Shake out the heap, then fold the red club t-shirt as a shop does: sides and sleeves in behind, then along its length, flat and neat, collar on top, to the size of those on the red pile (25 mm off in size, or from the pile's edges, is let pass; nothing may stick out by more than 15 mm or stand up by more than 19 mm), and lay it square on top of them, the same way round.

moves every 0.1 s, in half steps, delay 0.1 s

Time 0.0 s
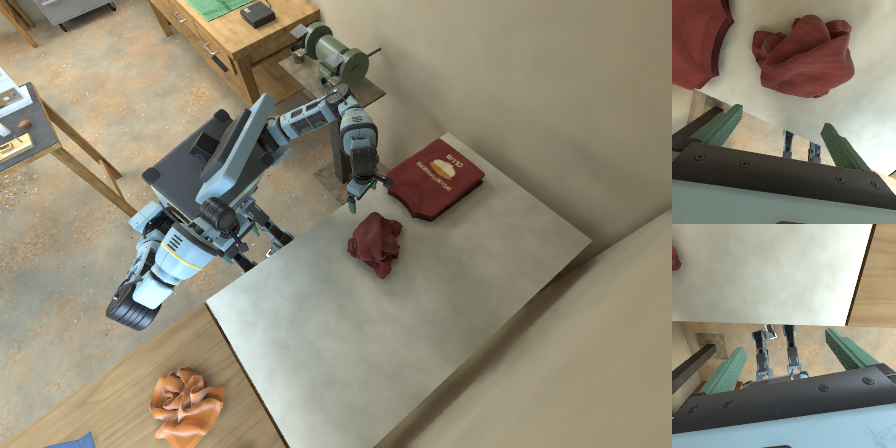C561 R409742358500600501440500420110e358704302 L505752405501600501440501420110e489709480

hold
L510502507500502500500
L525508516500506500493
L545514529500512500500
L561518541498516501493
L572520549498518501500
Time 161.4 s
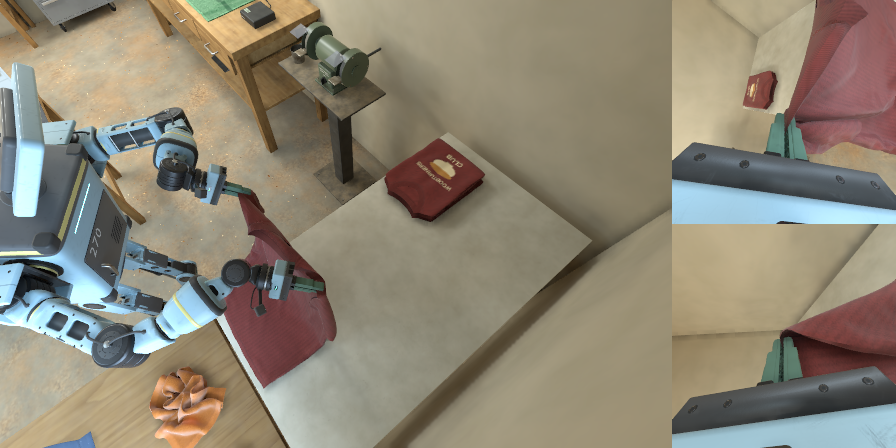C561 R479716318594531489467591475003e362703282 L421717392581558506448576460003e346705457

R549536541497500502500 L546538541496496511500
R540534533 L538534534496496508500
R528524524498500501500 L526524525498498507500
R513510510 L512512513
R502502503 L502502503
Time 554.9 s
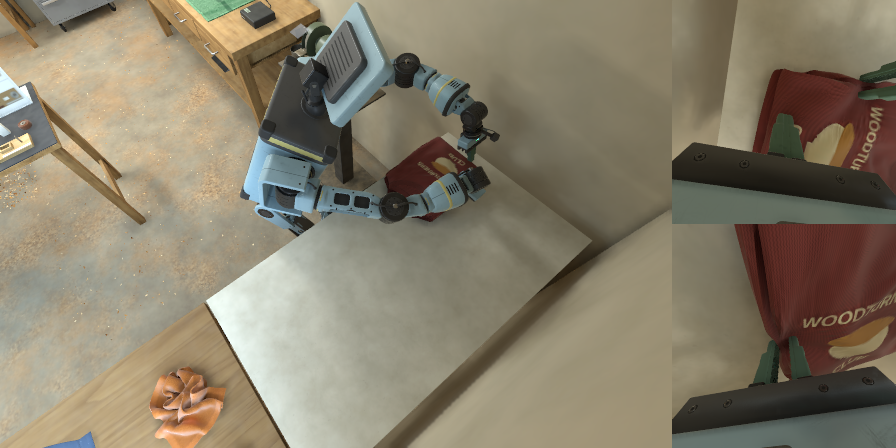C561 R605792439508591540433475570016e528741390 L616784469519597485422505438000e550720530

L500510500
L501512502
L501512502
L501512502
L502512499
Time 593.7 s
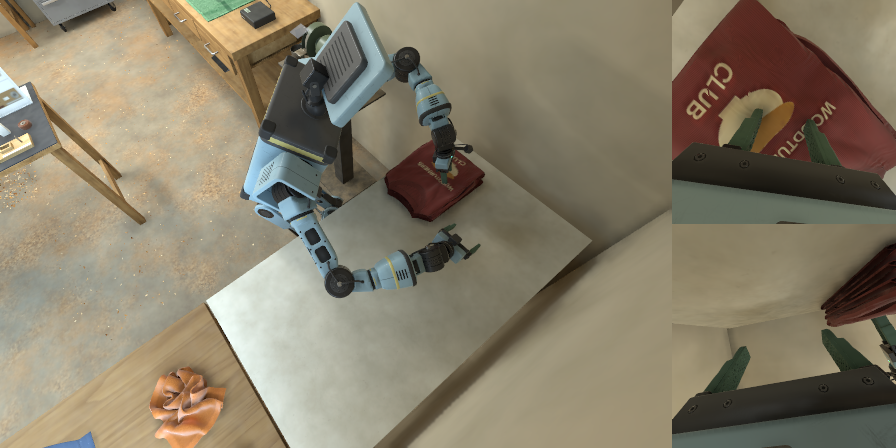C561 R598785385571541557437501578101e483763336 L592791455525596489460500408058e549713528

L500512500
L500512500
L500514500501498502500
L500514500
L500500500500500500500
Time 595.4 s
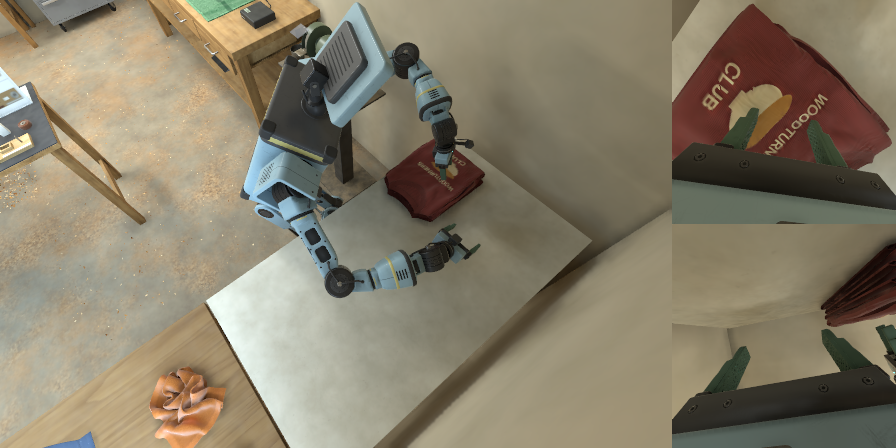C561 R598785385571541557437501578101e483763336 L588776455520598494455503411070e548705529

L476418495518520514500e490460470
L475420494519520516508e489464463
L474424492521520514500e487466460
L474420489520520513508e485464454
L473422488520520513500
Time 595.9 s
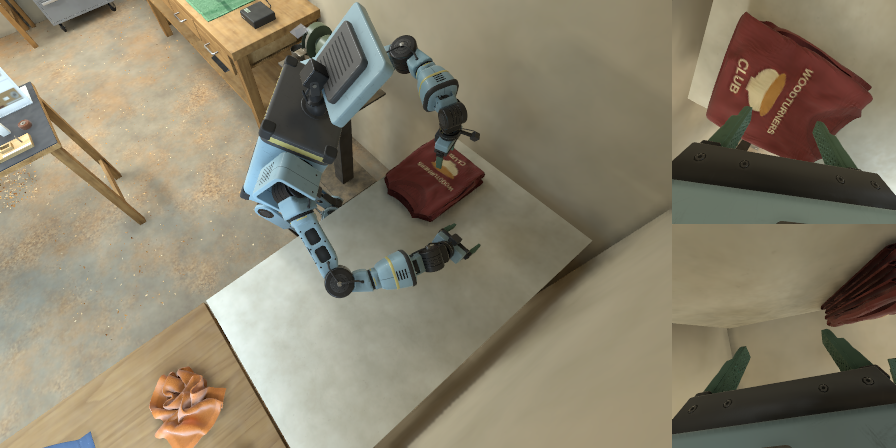C561 R598785385571541557437501578101e483763337 L582756454509599507440511421093e544694519

L472424486520520513507
L471422482520520513500
L472426479520518513504
L478440481516514511500
L485460486510512507500
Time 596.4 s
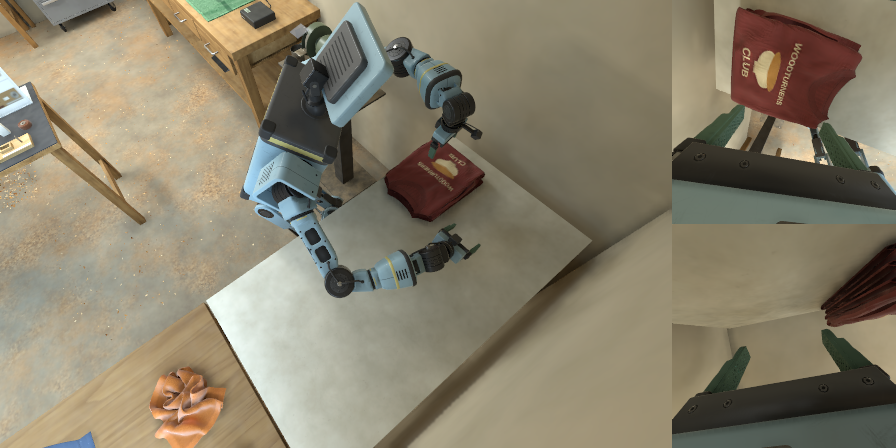C561 R598785385571541557437501578101e483763337 L575735449500597524425516436105e539688503

L492480493505506504500
hold
L500500500
hold
L498500501e497492500
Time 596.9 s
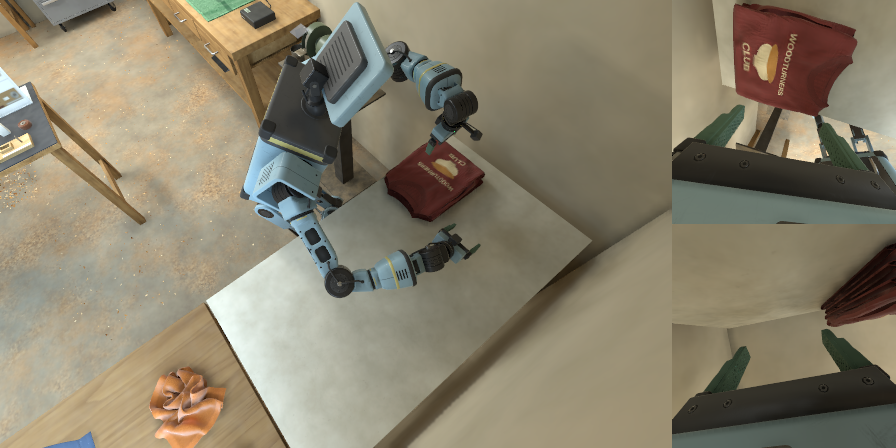C561 R598785385571541557437501578101e483763337 L573731448498596528422516439105e538688500

L488500497500500497500
L472502493498502494503
L454502489496502491500
L442500486496502488500
L435500484496502488500
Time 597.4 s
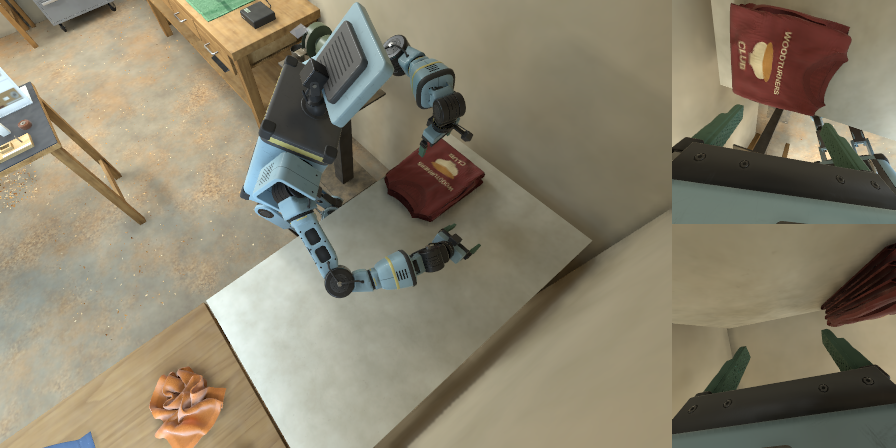C561 R598785385571541557437501578101e483763337 L562731445507597525423521440108e536683505

L435502484496502488500e486472515
L435502484496502488500e483470510
L439500486496502488500
L449500489497502490500
L464502492498502494500
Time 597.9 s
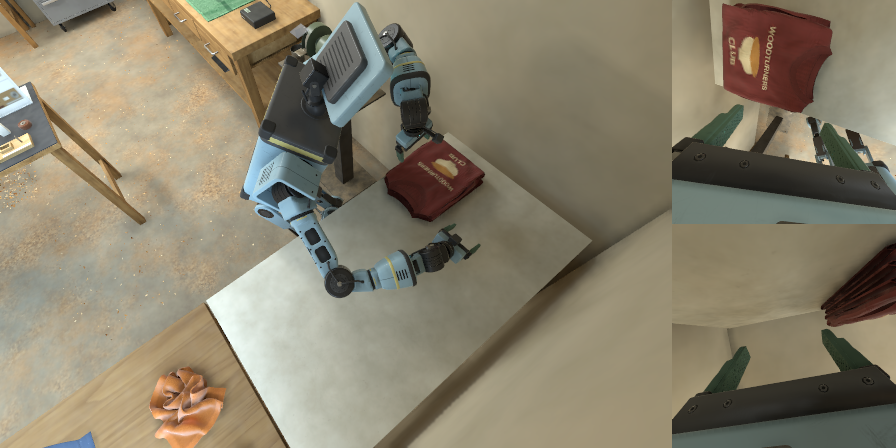C561 R598785385571541557437501578101e483763337 L547731442517596522424527441108e533677508

L481500494
L493500498500500500500
L500500500
hold
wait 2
R491488494
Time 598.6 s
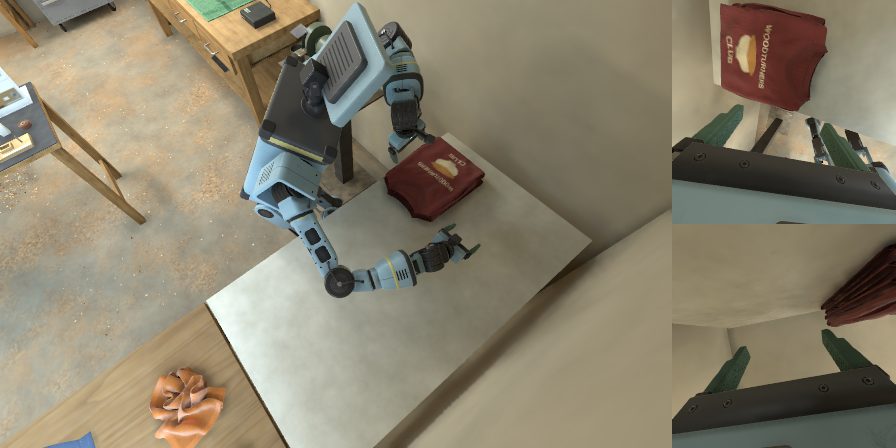C561 R598785385571541557437501578101e483763337 L545731441518596521424528441108e532676507

R481476484498500501503
R469464476498500504500
R461454472496500505500
R458448471496500505500
R458448471496500505504
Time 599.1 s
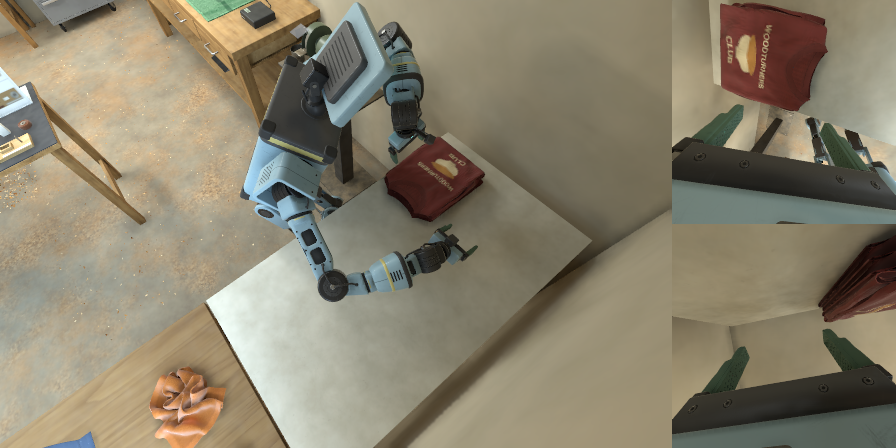C561 R591776379570544556437501578104e476756329 L545731441518596521424528441108e532676507

R459448469498500504500
R459448469498500504500
R457450470496498505500
R460450470496498505500
R468460477498500504500
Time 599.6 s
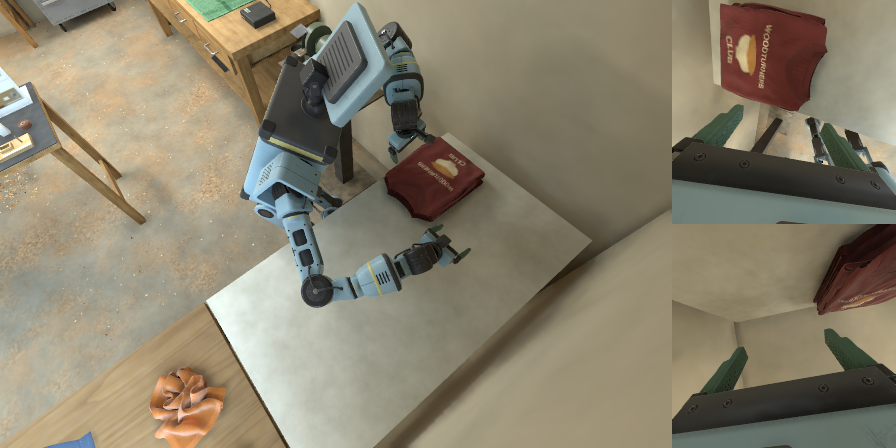C561 R578760370568549555437500578108e467746322 L545731441518596521424528441108e532676507

R477470482
R488486491498500501500
hold
hold
hold
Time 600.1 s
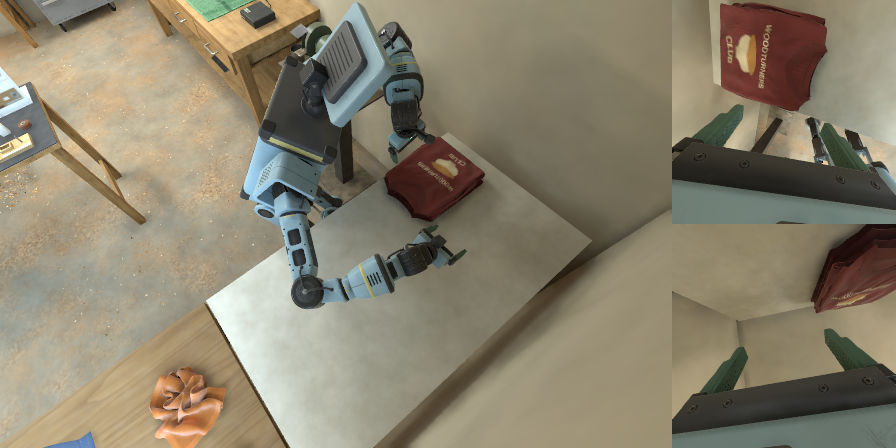C561 R575756368568550554437500578108e464743321 L545731441518596521424528441108e532676507

hold
hold
hold
hold
hold
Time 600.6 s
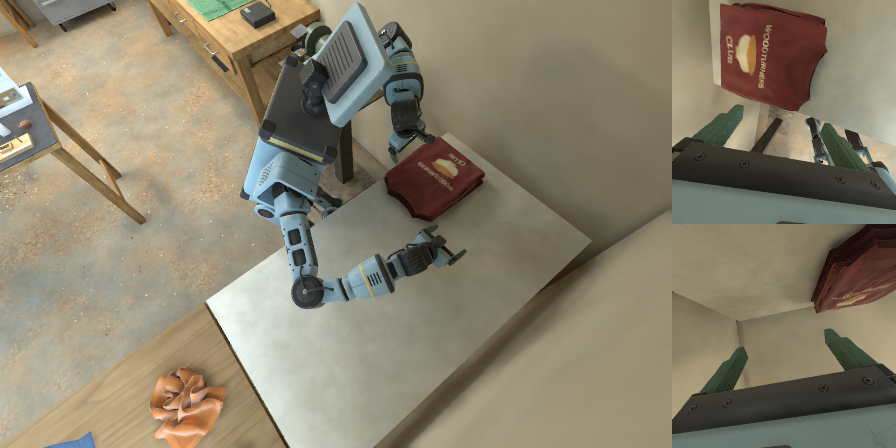C561 R575756368568550554437500578108e464743321 L545731441518596521424528441108e532676507

hold
hold
hold
hold
hold
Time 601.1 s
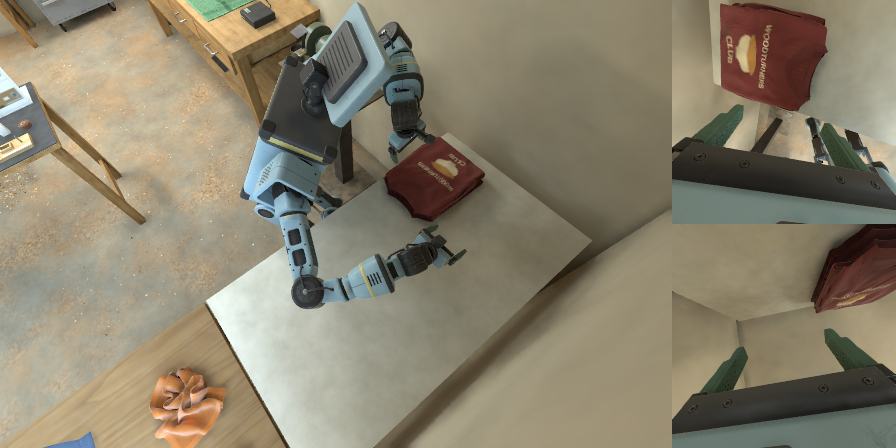C561 R575756368568550554437500578108e464743321 L545731441518596521424528441108e532676507

done
